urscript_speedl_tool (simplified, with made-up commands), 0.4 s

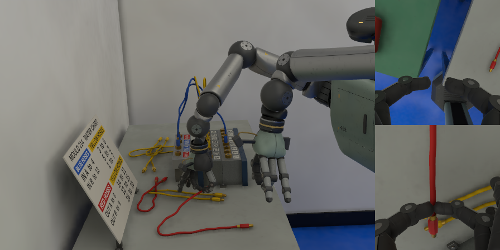R 12 672 1394, 0 100 0, -77 0 64, 0, tips 0 -14 130, 23 77 146, 0 2 132, -23 78 145. L 159 492 1030, -17 98 -9, -22 5 97, 17, tips 0 18 129, 23 -102 129, 0 -16 130, -23 -103 129. Base. Camera 726, -2 30 95, 100 5 0

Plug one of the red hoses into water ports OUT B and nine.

right: speedl(in_tool([-0.003, 0.004, 0.003, -0.01, 0.01, -0.01]), a=5)
right: rq_move(254)
right: set_thumb([0.000, -0.023, 0.020])
right: set_index([0.000, -0.006, 0.001])
right: set_middle([0.000, 0.032, 0.037])
right: set_ring([0.000, -0.007, 0.003])
left: speedl(in_tool([-0.027, 0.253, 0.092, 0.03, -0.36, 0.06]), a=5)
left: rq_move(220)
left: set_thumb([0.000, 0.000, 0.000])
left: set_index([0.000, 0.000, 0.000])
left: set_middle([0.000, 0.000, 0.000])
left: set_ring([0.000, 0.000, 0.000])
set_base([0.000, 0.000, 0.000])
